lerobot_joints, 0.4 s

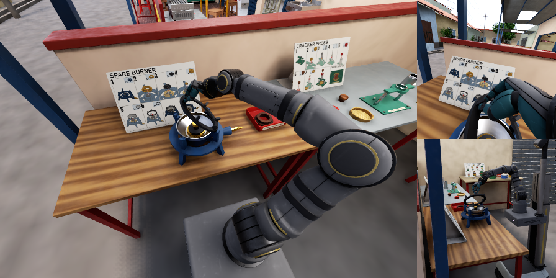R joints 91 33 106 110 -16 28 30, 514 86 1089, 12 62 -78, 99 -9 9, 0, tips 14 37 102, 13 52 104, 6 38 53. Torso joints 489. Base. Camera 14 138 1457, 62 -17 -77, -27 -96 0
{"j1.pos": 90.8, "j2.pos": 33.1, "j3.pos": 105.8, "j4.pos": 109.7, "j5.pos": -15.9, "j6.pos": 27.8, "j7.pos": 29.7, "grip.pos": 0, "thumb_x.pos": 13.7, "thumb_y.pos": 37.3, "thumb_z.pos": 102.1, "index_x.pos": 12.9, "index_y.pos": 52.4, "index_z.pos": 104.4, "middle_x.pos": 5.5, "middle_y.pos": 37.8, "middle_z.pos": 53.0, "t1.pos": 489.1, "forward.pos": 0.0, "left.pos": 0.0, "turn_left.pos": 0.0}

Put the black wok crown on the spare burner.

{"j1.pos": 77.8, "j2.pos": 10.9, "j3.pos": 95.3, "j4.pos": 110.0, "j5.pos": -18.3, "j6.pos": 26.7, "j7.pos": 33.9, "grip.pos": 0, "thumb_x.pos": 22.2, "thumb_y.pos": 71.5, "thumb_z.pos": 77.1, "index_x.pos": 28.7, "index_y.pos": 4.8, "index_z.pos": 60.1, "middle_x.pos": 5.5, "middle_y.pos": 37.8, "middle_z.pos": 52.9, "t1.pos": 489.1, "forward.pos": -0.1, "left.pos": -0.2, "turn_left.pos": 0.0}
